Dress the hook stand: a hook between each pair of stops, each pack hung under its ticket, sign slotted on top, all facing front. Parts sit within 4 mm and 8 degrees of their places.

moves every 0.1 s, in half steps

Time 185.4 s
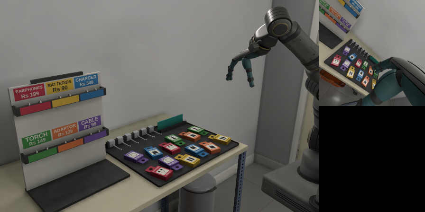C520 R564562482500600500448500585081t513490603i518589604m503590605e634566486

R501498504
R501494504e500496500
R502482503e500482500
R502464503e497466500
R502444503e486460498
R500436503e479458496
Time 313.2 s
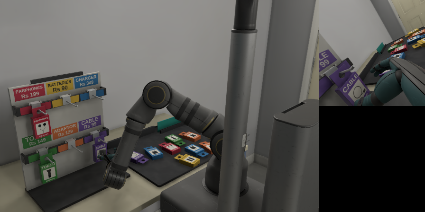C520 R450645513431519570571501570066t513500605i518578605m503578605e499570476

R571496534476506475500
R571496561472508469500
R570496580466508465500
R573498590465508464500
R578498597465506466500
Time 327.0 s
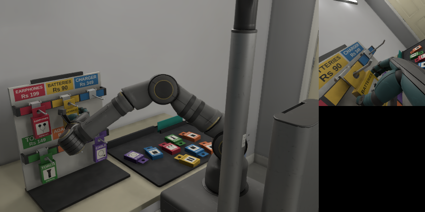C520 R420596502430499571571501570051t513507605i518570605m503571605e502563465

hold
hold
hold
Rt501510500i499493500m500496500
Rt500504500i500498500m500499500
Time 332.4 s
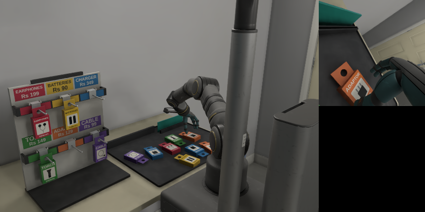C520 R540658602516598487566500575065t513500605i518578605m503578605e543579520

hold
hold
hold
R499498498
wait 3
R496518498
R492534496500498500500
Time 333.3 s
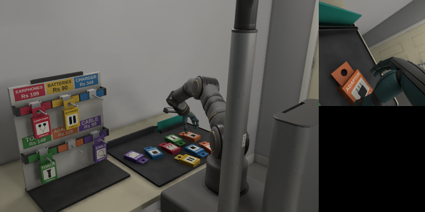C520 R540658602516598487566500575065t513500605i518578605m503578605e543579520

R492548496
R494548499
R497534500
hold
R500506500
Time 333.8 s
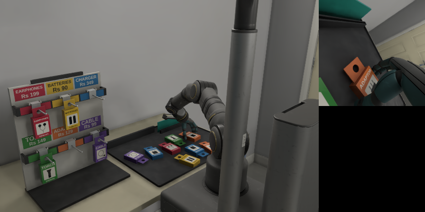C520 R539666602516598487565500576065t513500605i518578605m503578605e542584521

hold
hold
hold
Rt500504500i500495500m500495500
hold
Ri500495500m500495500
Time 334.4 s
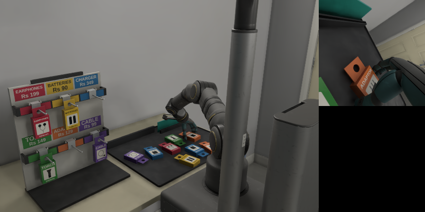C520 R539667602516598487565500576059t513503605i518575605m503574605e542584521

Rt500503500i500495500m500495500
Rt500503500i500495500m500495500
Rt500503500i500495500m500495500
Rt500499500i500499500m500499500
Rt500505500i500497500m500499500
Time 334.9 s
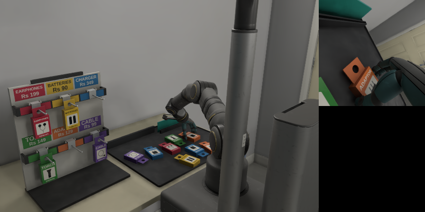C520 R539667602516598487565500576053t513505605i518570605m503570605e542584521

Rt500512500i500494500m500498499
Rt500515499i500492499m500496499
R499484498
R496456498501500502500t501514499i500491499m500494499
R479434486504502505500i500490499
R452430466509504506500
R423442441514508509500
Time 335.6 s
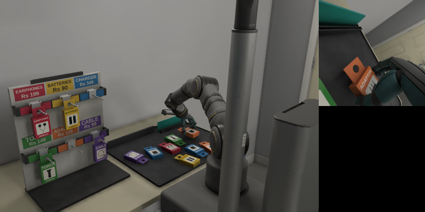C520 R536659600514598489566499575051t513506605i518569605m503570605e542577519

R399460423520510510500
R390472410522510513500
R388482404522510513500
R391486399522508516500
R395490397522508516500
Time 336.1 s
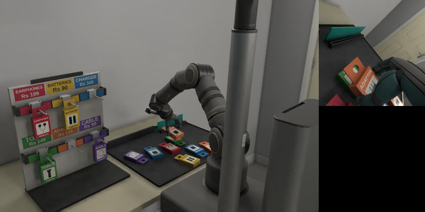C520 R514652583505600503571494570051t513506605i518569605m503570605e534564508

R397492393522508516500
R400492390523508518500e457468443
R403492388523506518500
R408492384524504519500
R413492381524504519500
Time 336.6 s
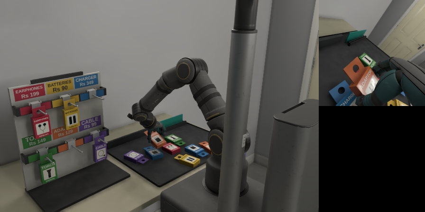C520 R493651560493598521575491566051t513506605i518569605m503570605e526556497

R416490378526504521500
R419492376527504522500
R422494373528502524500
R425498371529500526500
R428502369529498526500
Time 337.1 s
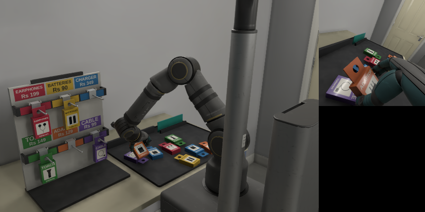C520 R475649535479589540577491563051t513506605i518569605m503570605e519554486

R430508367530498527500
R433510368531496532500
R435510371532496533500
R434504379535494536500
R434498392535494536500
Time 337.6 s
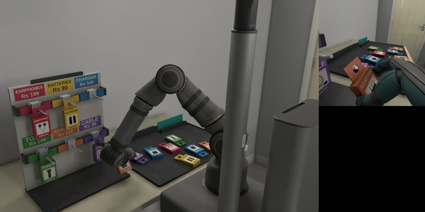C520 R461650508460571557578493563051t513506605i518569605m503570605e507559475

R432490406536492538500
R431484419533492538500
R433478431533492538500
R431476439533492538500
R433476448534490539500
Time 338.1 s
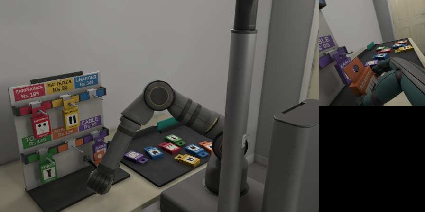C520 R446646491441542569575497566051t513506605i518569605m503570605e498569463

R432480469531492534500
R428486501522492526500
R440492523514496515500
R462496523
hold
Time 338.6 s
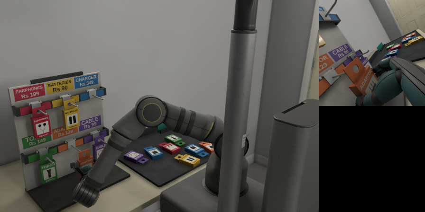C520 R432643490433520572573500568051t513506605i518569605m503570605e493578458

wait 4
R502500503
hold
hold
hold
R496498511501498502500
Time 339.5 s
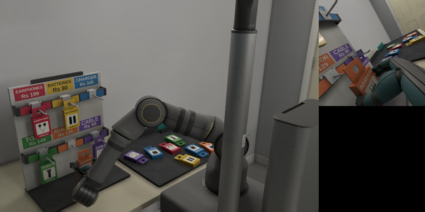C520 R432643490433520571573500569051t513506605i518569605m503570605e493578458

R487498520501496502500
R477500530
R472504536
R464504545
R457504550
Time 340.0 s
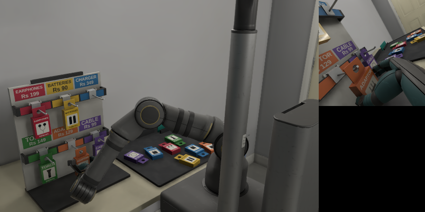C520 R427643495432519570572500570051t513506605i518569605m503570605e492580460

R456504548
R461504544
R474504532
R488506517
hold
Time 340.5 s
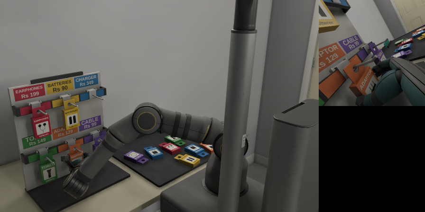C520 R420644503432519570572500570051t513506605i518569605m503570605e490586462

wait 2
Rt501511500i499493500m500496500
Rt500504500i500498500m500499500
Rt500499500i500501500m500501500
Rt500499500i500501500m500501500
Rt500498500i500502500m500502500
Rt500498500i500502500m500503500
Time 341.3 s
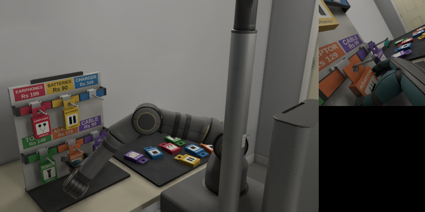C520 R420645503432519570572500570055t513504605i518571605m503571605e490586462

Rt500495500i500507500m500507500
hold
Rt500498500
hold
hold
hold
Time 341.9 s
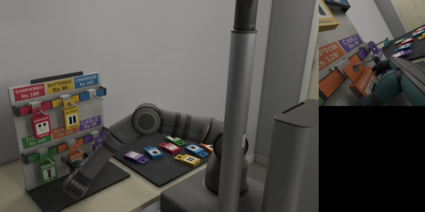C520 R420645503432519570572500570066t513500605i518578605m503578605e490586462

R520498480
R540498460
R557496442
R563496445497502500500
R570498473490506493500
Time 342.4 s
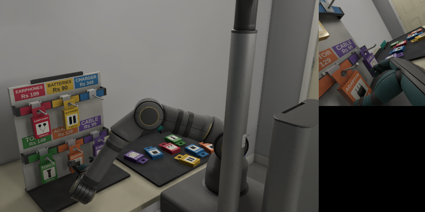C520 R429645495432520570572500570066t513500605i518578605m503578605e492581460

R576502508480510483500
R580506550469514476500
R579508578464516472500
R581510594461516472500
R581512601460516470500
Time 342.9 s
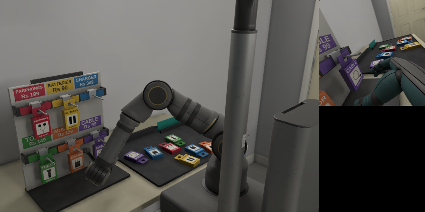C520 R445647506444546569578502563066t513500605i518578605m503578605e499568468

R587512605460516470500
R591512607460516470500
R592510609460514470500
R590508610458512471500
R589504611458512471500
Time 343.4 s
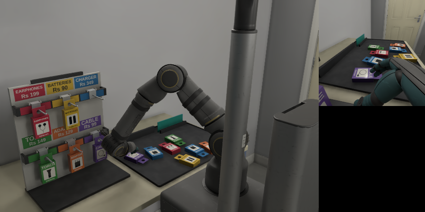C520 R464650528463574556584501554066t513500605i518578605m503578605e510559481

R589502611458510471500
R589500611457508472500
R592498609457506472500
R597500605456506475500
R597508599458506477500
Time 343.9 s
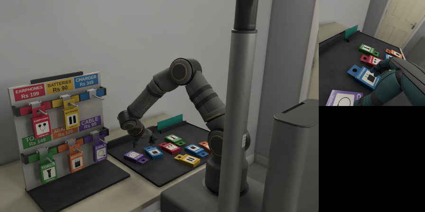C520 R483651549482593531587500549066t513500605i518578605m503578605e521556492

R581532577466504481500
R558552554475502486500
R530548527
hold
hold
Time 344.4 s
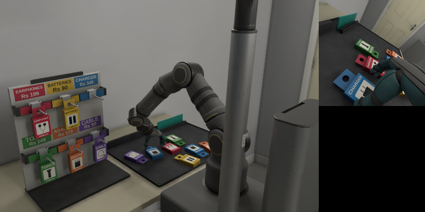C520 R493659558490598518588501547066t513500605i518578605m503578605e524561501

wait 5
R498498501
hold
hold
R500500500
hold
hold
R499512498
